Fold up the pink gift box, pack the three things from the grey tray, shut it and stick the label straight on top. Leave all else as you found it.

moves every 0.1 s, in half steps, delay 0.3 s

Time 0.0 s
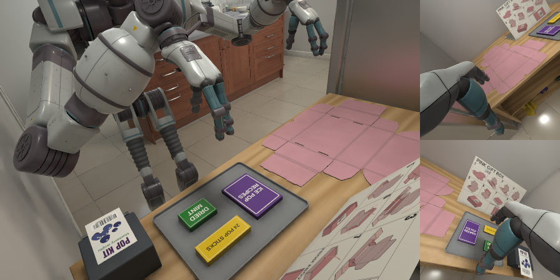C532 R489568382501600500549500413119t521486652i530630654m506630655e385580383 L579571502500600500452500588119t521514652i530370654m506370654e532571617

hold
R500490500 L500492500
R500470500498500500500e500474504 L500474500498500498500e501504484
R500446500498500498500e503460516 L500452500e501500476
R500430500496500498500e509458532 L500436500498500498500e505486474
R500440502e518474543 L500440502e507474480
R500450502e516478547 L500448502500500500500e505472484
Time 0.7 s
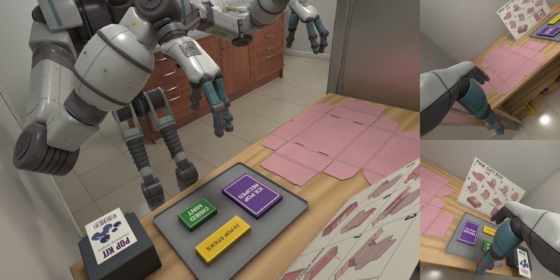C532 R489564382501600499549499413119t521486652i530630654m506630655e385579383 L579567502501600499452501588119t521514652i530370654m506370654e533572616

R502466502502500500500e508484552 L500464500e502474488
R500494500502500502500e500496558 L500486500502500502500e494482492
R500512500502500502500e504514546 L500502500504500502500e496494494
R500516500e503516524
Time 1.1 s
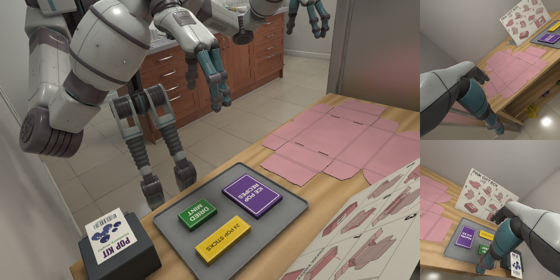C532 R489551382501600499549498413119t521486652i530630654m506630655e388571390 L579555502501600498452502588119t521514652i530370654m506370654e534568611

Re504514506
hold
L500496500
L498500500
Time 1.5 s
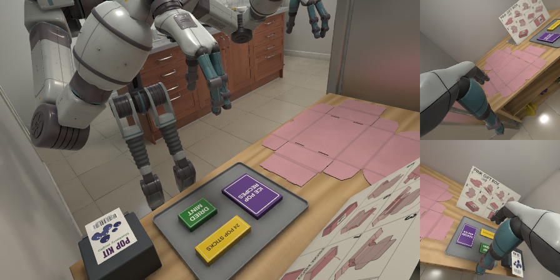C532 R489554382500600501549501413119t521486652i530630654m506630655e389573399 L579556503500600501452499588119t521514652i530370654m506370654e533566610

R498498500500500500500 L481498485
L461498467
L446500454
L444500452
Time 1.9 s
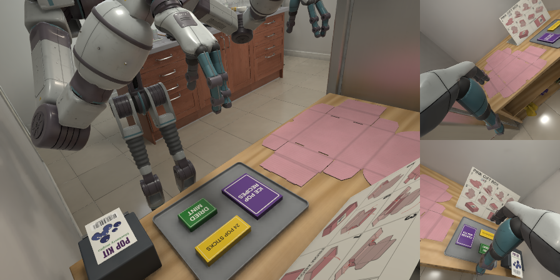C532 R489553382501600500549500413119t521486652i530630654m506630655e389573399 L579555502500600500452500588119t521514652i530370654m506370654e533566610

L461498467
L482498487
hold
hold
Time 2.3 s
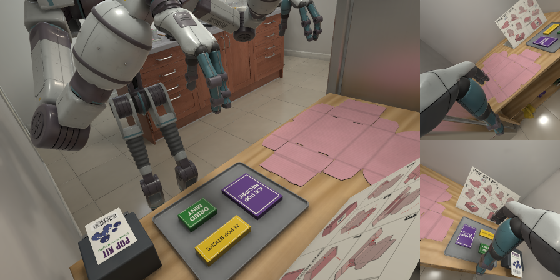C532 R489553382501600500549500413119t521486652i530630654m506630655e389572399 L568555493500600501452500588119t521514652i530370654m506370654e537563608

hold
B499501501
B497505505
B493512512
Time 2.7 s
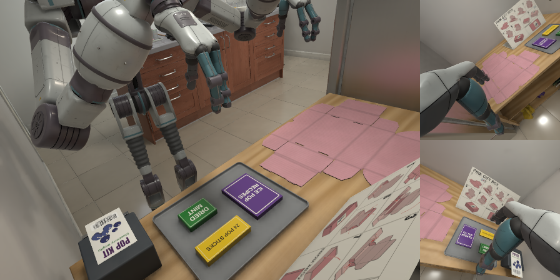C532 R489553382501600500549500413119t521486652i530630654m506630655e389572399 L567555493500600500452500588119t521514652i530370654m506370654e537563608

B489520519
B485527526
B482532530
B480535533
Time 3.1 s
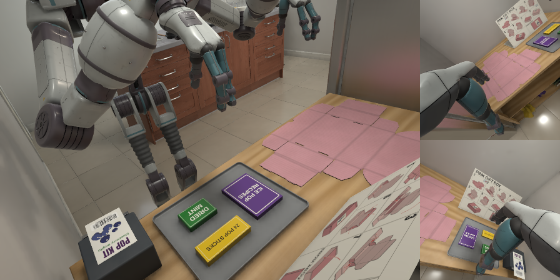C532 R493553386501600501551500414119t521486652i530630654m506630655e392572401 L569555498500600501450500587119t521514652i530370654m506370654e537563612

B480535533
B480534533
B482531530
B485526526
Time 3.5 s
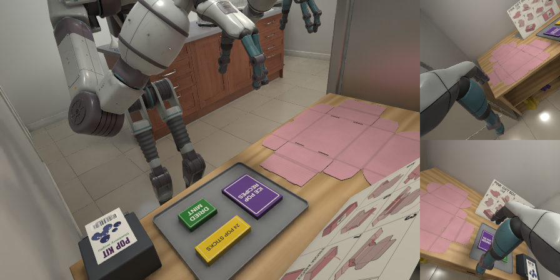C532 R513553408500600500558500418119t521486652i530630654m506630655e409572412 L579555526500600500443500582119t521514652i530370654m506370654e537563634

B488520520
B492513513
hold
hold
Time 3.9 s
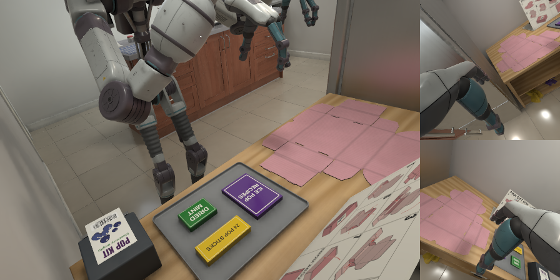C532 R529552429500600500564500423119t521486652i530630654m506630655e426572425 L585555552500600500437500577119t521514652i530370654m506370654e534563657

hold
hold
L502500502
hold
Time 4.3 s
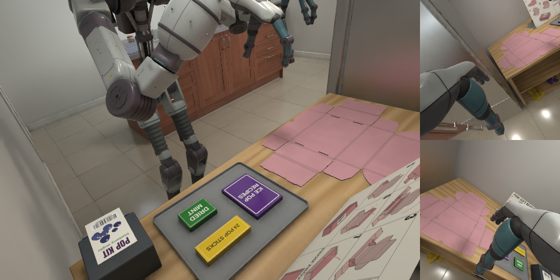C532 R531553433500600500565500424119t521486652i530630654m506630655e430572429 L586555557500600500436500576119t521514652i530370654m506370654e533563664

hold
hold
hold
hold
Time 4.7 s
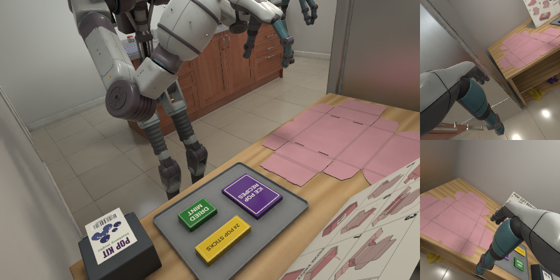C532 R531552433501600500565500424119t521486652i530630654m506630655e430572429 L586555557500600500436500576119t521514652i530370654m506370654e533563663

hold
Lt500501500i500498499
Lt500509496i500489495m500494497
Lt498518491i500480488m500486491
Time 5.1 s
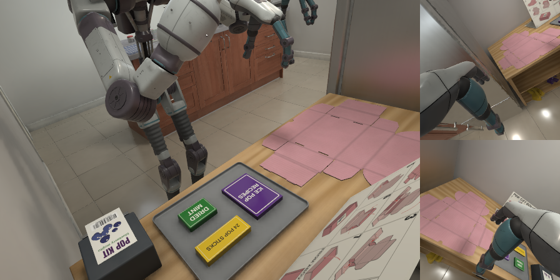C532 R531553432501600500565500424119t521486652i530630654m506630655e430572429 L586555556500600500436500576119t521514652i530370654m506370654e533563663

Lt504527482i500475482m500474483
Lt500522483i500479483m500474481
Lt497514487i500490490m500484486
Lt498508491i500495493m500493492
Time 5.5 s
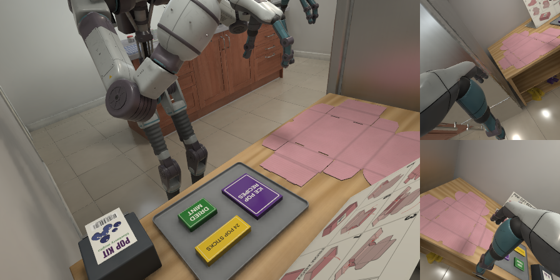C532 R531553433501600500565500424119t521486652i530630654m506630655e430572429 L586555556500600500436500576119t521525647i530357647m506361649e533563663

hold
hold
hold
Rt500498500i500503499m500501500
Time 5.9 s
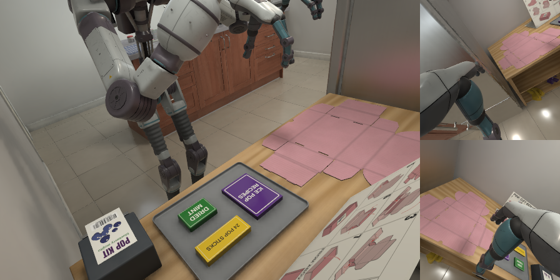C532 R531553433501600500565500424119t521486652i530630654m506630655e430572429 L586555556500600500436500576119t520544631i530342632m506340632e533563663

Rt500489495i500514493m500507496
Rt500480489i500523486m500518489
Rt503474483i500526480m500522485
Rt504479483i500518484m500520484
Rt500488488m500511489
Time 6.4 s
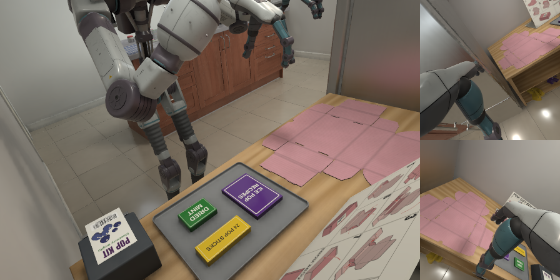C532 R531553433501600500565500424119t521483651i530633652m506632654e430572429 L586555556500600500436500576119t522544630i530341630m506339631e533563663

Ri500504495m500508492
Rm500505495
Rt499501500i500497502m500500501 L500500498t500499501i500500501m500501501
R500510494504500498500t499501500i500498501m500500501 L489510472500506498500t500496503i500503504m500504504
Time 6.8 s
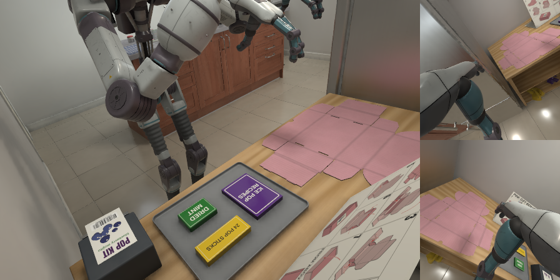C532 R531553433501600500565500424119t524457632i530658634m506655636e430572429 L586555556500600500436500576119t522544630i530341630m506339631e533563663

R499524484510500494500t499503502i500496502m500498501 L476526433500512498500t500497502i500502502m500502501
R497536476514502489500i500498502m500498501 L464536403500518496500t499500500i500501501
R497536472514502489500t500505505i500496504m500495504 L460538395498520496500t500500499i500501500m500501500
R497534474514502489500t500504506 L460536395498520496500t500498501i500502501m500502501
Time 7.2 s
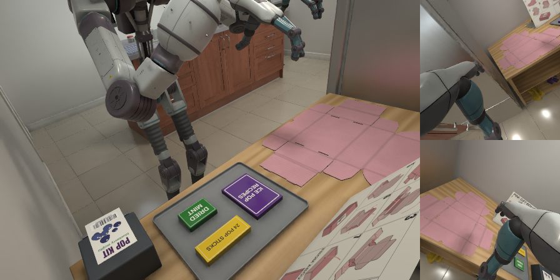C532 R531554432501600502565500424119t521457631i530657633m506658634e428574430 L585556553501600500437500578119t522543631i530342632m506341634e536561662

R497534476514502489500t500504506i500496504m500496505 L462538399498520496500t500498501i500501501m500501502
R497536478512502490500t500504504i500496503m500496504 L464536403496520496500t500498501i500501501m500499500
R497534478512502490500t500504502m500498501 L467534407496518496500t500501500i500500501m500500501e559450464
R497530478512502490500t500499499i500499501m500498501 L469532413496516496500t500501499i500499500m500499500e559444460
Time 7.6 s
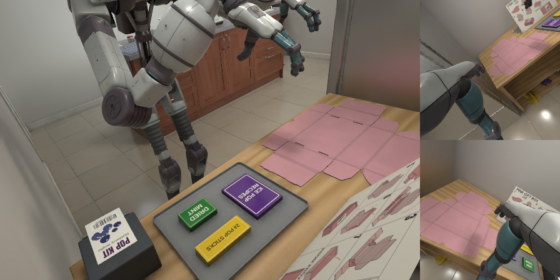C532 R531560428507599510565503424119t521462636i530653637m506654637e423579432 L578563535503600500447501585119t521541632i530343633m506343634e544555659

R499526482510500492500t500502501i500498502m500497502 L473528423498514498500m501500500e542494448
R499524484508500492500t500503502i500499501m500499501 L475526431496514498500m500500499e520550437
R499524484510502492500t500499499 L473526427496514498500e509576426
R497528480512502492500t500502501i500497502m500498502 L469532417498516496500e511578412
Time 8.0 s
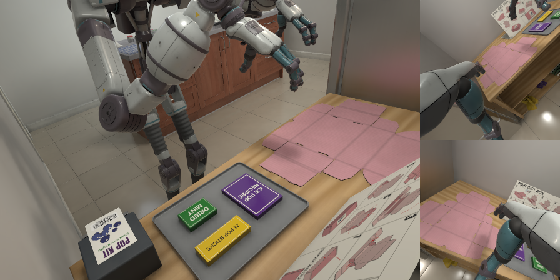C532 R531566424514597519564505423119t521465639i530650639m506651640e417585435 L571570516506600499458503591119t521541633i530344634m506342635e557543651

R497530478512502490500t500502501i500496504m500496504 L466534401498518496500t501501499i500499499m500499500
R497542474514502489500m500495504 L468542395498520496500
R499536474514502487500t500505503i500495504m500495504 L478538393498522496500i500500499
R497532474514502489500t500505504i500498501m500499500 L494538396498522494500
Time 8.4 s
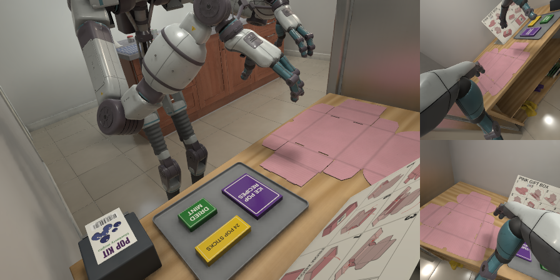C532 R531571421520595525564507423119t521465639i530648641m506650641e413588437 L566575501508600497468505595119t521541632i530343634m506343634e561555636

R497538478514502489500t500501501i500495502m500498500 L512542399498522494500t500502498i500500499m500500499
R497536478514502489500t500495497i500497502m500498502 L530542403498522494500
R499538476514502489500t500498498i500496503m500496503 L547542404498522496500t500502499
R499538476514502489500t500503502i500497503 L555544406498522496500i500499500
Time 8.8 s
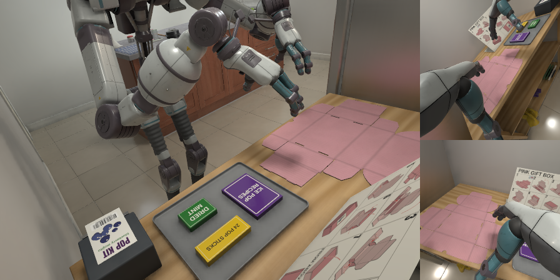C532 R531579416527590534564510424119t521471643i530643645m506644646e409593441 L561584479510599496482506598119t521541632i530343633m506342634e561569614

R499536474514502489500t500508505i500495503m500495503 L559542410496522494500t501502499i500499500m500499500
R497536476514502489500t500508505m500495503 L559542412496522494500
R497536476512502488500t500506501i500494502m500497501 L559542412498522494500
R497538478512502488500t500498498i500499500m500500501 L559542410498520494500
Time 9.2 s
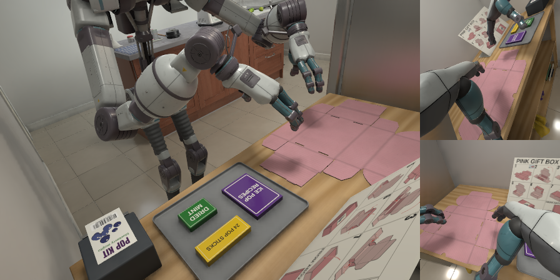C532 R531586411533585542564513424119t521470643i530639648m506641648e405597444 L569592459512599494498507600119t521542631i530342632m506342633e562574597

R497538476514502489500t501500500i500497502m500498502 L559542410498520494500t500501499i500499499m500499499
R499536476514502489500t500503503m500497503 L561540412498520494500
R499536476514502489500t500509506m500494503 L561542412498522494500
R497538478514502489500t500509505i500496502m500495503 L561542412496522494500
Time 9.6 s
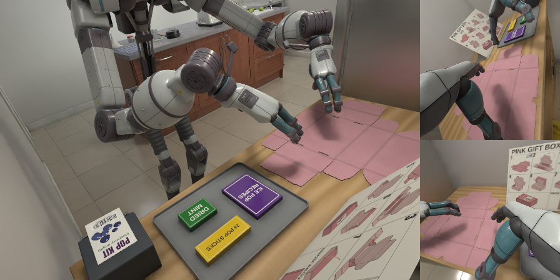C532 R531593407540578549564514425119t521478646i529634651m506637650e402600448 L579601440514599491514507599119t522544631i530341632m506341633e563574580

R497530480512502492500t500506502i500495502m500497501 L551536424496518496500
R498518488t500501500i501500500 L532518457
Rt500503501i501500500m500498500
Rt500509503i500497501m500496501 L504500506
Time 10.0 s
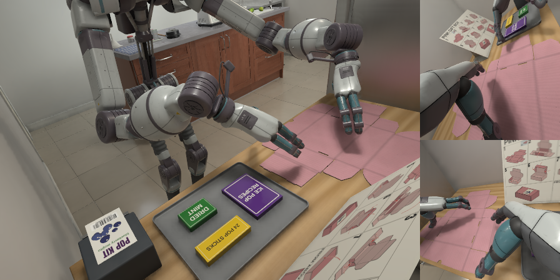C532 R531601402546569556565518426119t521484651i529631653m506632654e401602451 L592610419516598486532508594119t522544630i530340631m506340632e561570555

Rt500516504i500491503m500494501
Rt500498499i500502499m500501500
Rt500497499i500499500m500499499
R502502498t500491498i500505499m500503500 L502502498
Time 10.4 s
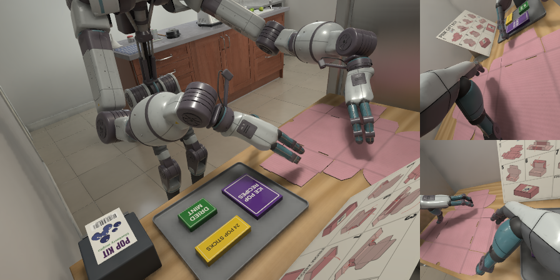C532 R530602401547567557565518426118t521490653i530628654m506629655e401602451 L594612416516598485534509594119t521544630i530340631m506340632e561570553

R502502498t500496499m500502500 L504502500
hold
Rt500499500
Rt500499500
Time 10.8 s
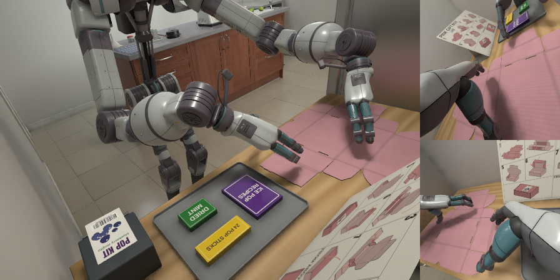C532 R531602401547567557564518426118t521489652i530628654m506628654e401602451 L594612416516598485534509594119t521544630i530340631m506340632e561570553

hold
hold
R496510500 L494512498
R494524500 L490524498
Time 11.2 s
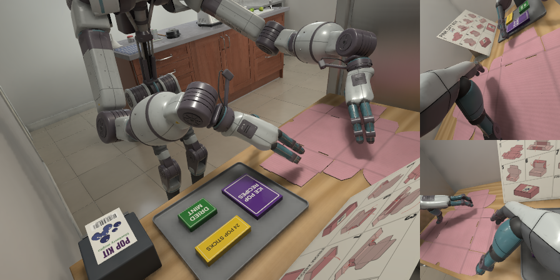C532 R531602401547567557564518426119t521486652i530630653m506630654e401602451 L595612416516598485534509594119t521544630i530340631m506340632e561570553

R494534500 L488534498
R498530500 L496528498
R500524498500500498500 L500526498
R502524500 L500524500
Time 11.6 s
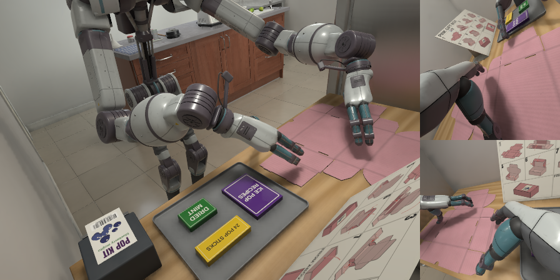C532 R530605401547567557564518426119t521486652i530630653m506630654e400603452 L594614416516598485534509594119t521544630i530340631m506340632e560571552

R500518500 L498518500
L500506500
hold
hold
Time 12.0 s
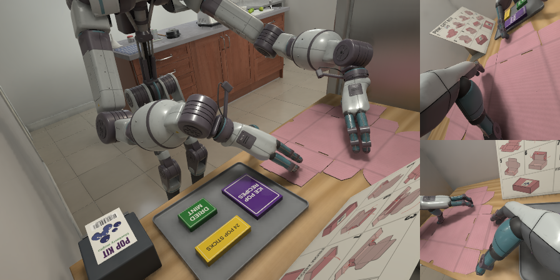C532 R530610401547567557565518426119t521486652i530630653m506630654e399604454 L593620416516598485534509594119t521544630i530340631m506340632e558573552

hold
Rm498500500
hold
L500500500
Lt500499501
Rm498501500
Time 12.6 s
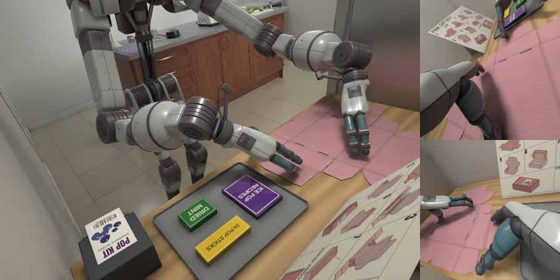C532 R530611401548567557565517426119t521486652i530630653m507630654e399604454 L593621416516598485534508594119t521545630i530340631m506340632e558573552

L500500500
hold
hold
R500506500m497501500 L500504500
R500510500 L500508500
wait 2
L502506500500500500500
Lt502499500
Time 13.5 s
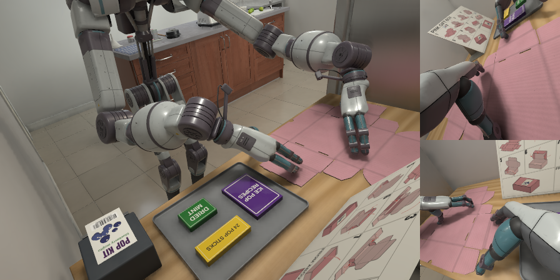C532 R530611401548567557565516426119t521486652i530630653m506630654e399604454 L593621416516598486534508594119t521544630i530340631m506340632e558573552

hold
R490508512 L492504510
R473506535m496501501 L473504533t503500500
R458506554 L456506554
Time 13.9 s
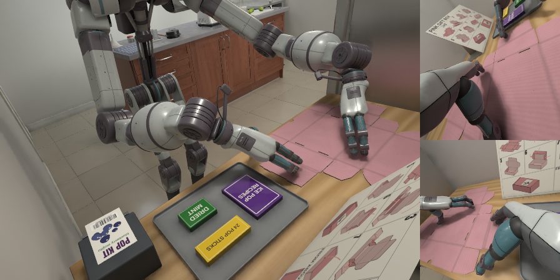C532 R530611401548567556565516426119t521486652i530630653m507630654e399605455 L593621416517598487534507594119t520544630i530340631m506340632e558573552

R450506562m495496501 L450504562
R452506562m495494501 L452504560496500502500t505501500
R458506558m495494501 L456504554t505501499
R462508551m495494501 L458506550t505501499
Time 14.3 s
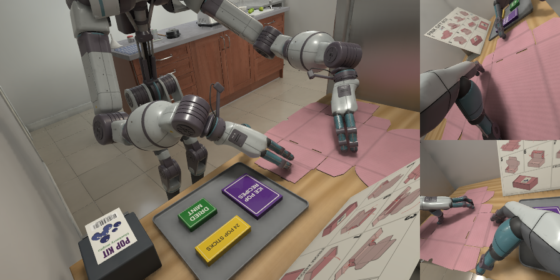C532 R524611407549567556565515425119t521486652i530630653m507635654e394607458 L587622423517598487534506594119t519543631i530340631m506340632e558575559

R464508549 L460506548
R466508547m496493501 L464506545
R469508541 L469506539
R479508531m496493501 L479506527t505501500
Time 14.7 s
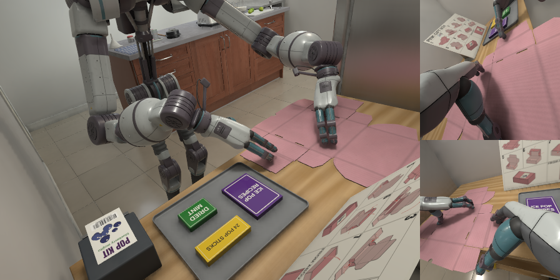C532 R516611418549567555564515425119t521486652i530630653m506633654e383611466 L579621434517598486535507594119t520544630i530340631m506340632e558579572

L488506512
hold
Rm497494502
Lt505499501
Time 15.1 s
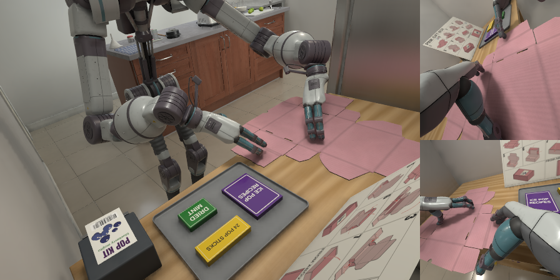C532 R510611425549567555564515425119t521486652i530630654m505631654e377613471 L573621440517598486535507594119t521545630i530340631m506340632e558580581

R500506504 L500502502
R500494504m497496501 L500490500
R502480500506498504500 L498478504496500500500t502498502i500501501m500501501
R509470482512496496500m499498500 L483476519494502490500t500497502
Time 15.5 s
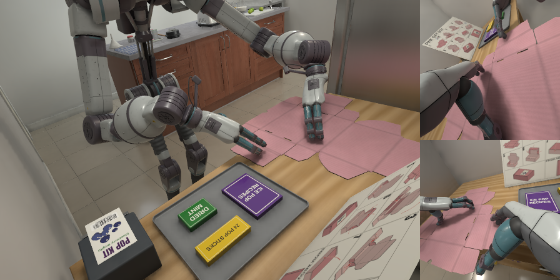C532 R510611425549567555564515425119t521486652i530630654m505629655e376613471 L573621440517598487535507594119t522545630i530340631m506340632e558580581

R519466461518496487500m502503499 L463486539493506478500t497498501i500502502m500502502
R520470451521494485500m503504499 L448500552493508472500t497499500m500501500
R522470449521494483500m503504499 L448500554493508470500t498497502i500504502m500503501
R524470447519496481500 L450498554493508470500i500502502m500502502
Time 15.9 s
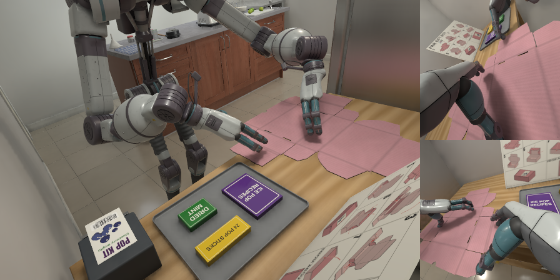C532 R511606423549564559566517427119t521486652i530630654m503626656e378612468 L571617443521596484536508593119t524543631i530341632m506340633e558580584

R526476449519496481500 L452502550493508472500i500502501m500501501
R532484443519496481500 L469512533495506482500i500499500
R538492437521494481500 L486522513i500500501m500501501
R543500430523494481500e575478473 L500528500
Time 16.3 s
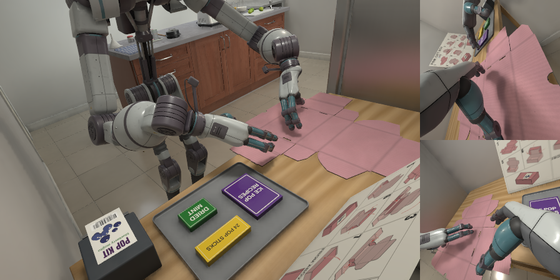C532 R516600413553548570571519432119t521486652i530630654m506630654e386610462 L562617453540589478542504591119t522541633i530344634m506343634e556581598

R544500434521496481500e575474473 L502528498i500501500
R531500461514498487500 L502518500
hold
R498502502
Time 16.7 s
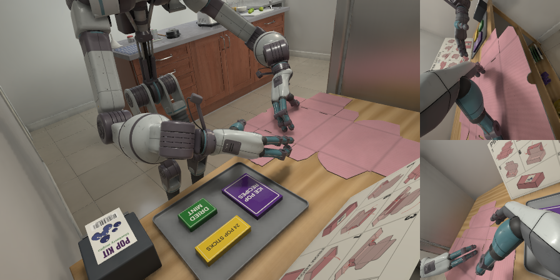C532 R524597400555529578577519439119t521486652i530630654m506630654e398606456 L559620456544586476544503590119t522540633i530344635m506344635e554582604

Li501500501
hold
R508508494502500500500 L500504500496500498500
R520516487504498498500 L498504502488500490500t502499500i501501501
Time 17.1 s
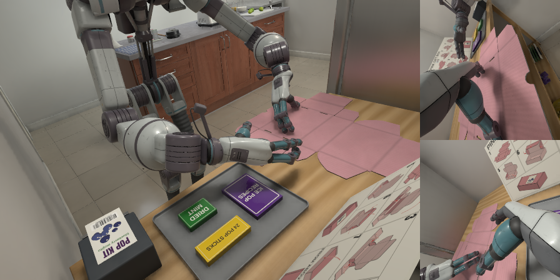C532 R526596398555524580578518440119t521486652i530630654m506630654e404603454 L559621456544586476544503590119t520540633i529344634m506344636e554582604

R529520483506498496500e525488485 L496502502481500485500
R531522483506498494500e517482477 L496502502479500483500t503499501
R531522481506500494500e515480473 L496502502477500483500
R529522479506500494500 L496502502477500483500t504499501
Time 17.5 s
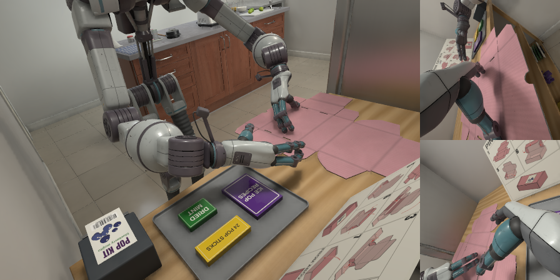C532 R529598396555522581579519441119t521486652i530630654m506630654e406603453 L559621456548583472544505590119t520541632i530344635m506344636e552583606

R531524481506500496500e529480483 L494502504477502483500
R531524483506498496500e525478477 L496502502475502481500
R525516483504500496500e515478475 L498502502479500485500t504499502
L498504500
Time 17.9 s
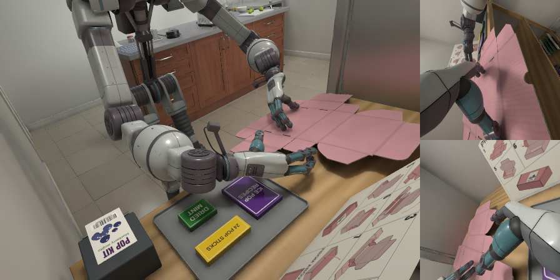C532 R535602392555516582580517443119t521486652i530630654m506630654e410599449 L559620456557572461545512589119t520541633i530344635m506344636e546587612

hold
R500500500500500500500
Lt503497502
hold
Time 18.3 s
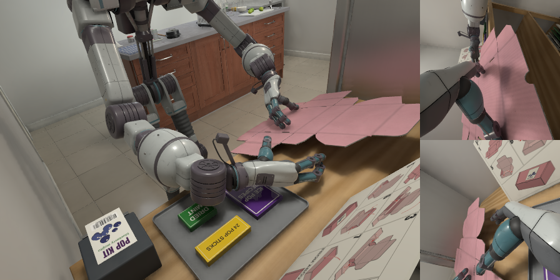C532 R539605390555512583581517444119t521486652i530630654m506630654e414595445 L559619457563563454546517587119t521541633i530344635m506344636e540592617

hold
Lt503497502
hold
R500502502
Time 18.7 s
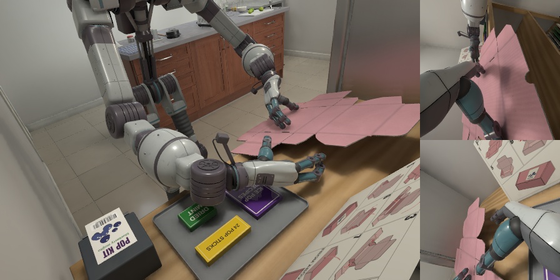C532 R539605390555512583581517444119t521486652i530630654m506630654e414595445 L559619457563563455546517587119t522541633i530344635m506344636e539592617

hold
hold
R500500498
Lt502498501
R504500502
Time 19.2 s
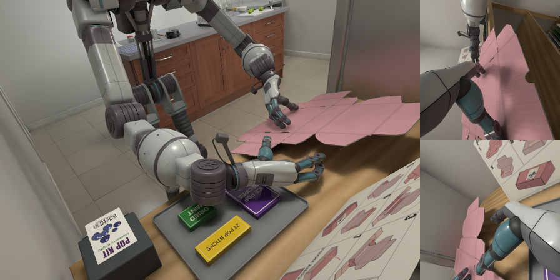C532 R539605390555512583581517444119t521486652i530630654m506630654e414595445 L559619457563563455546517587119t522540633i530344635m506344636e539592617

R523502521
R544504540
R558506552 Lt501498501
R560506550
R560504550
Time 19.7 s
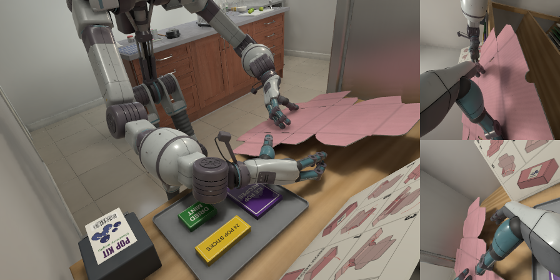C532 R542605393555512583581517444119t521486652i530630654m506630654e415595446 L559619457563563455546517587119t522540633i530344635m506344636e539592617

R554504546 L502504498498502500500
R537498529 L502506498504504496500
R518494507 L504508498510506490500
R506490494 L506510496513506485500t500499500i501500500
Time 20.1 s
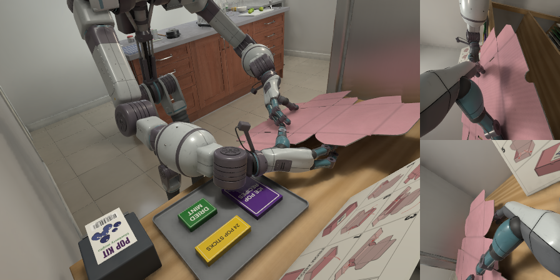C532 R554606403555512583581517444119t521486652i530630654m506630654e421597451 L559619457563563455546517587119t522539634i530344635m506344636e539592617

R502490494 L506514498513506485500t500501500
R492478510e469502485 Li504501501
R483464529e441506478 L502510500508502496500t500501499
R473464541498492500500e441508480 Lt500501499
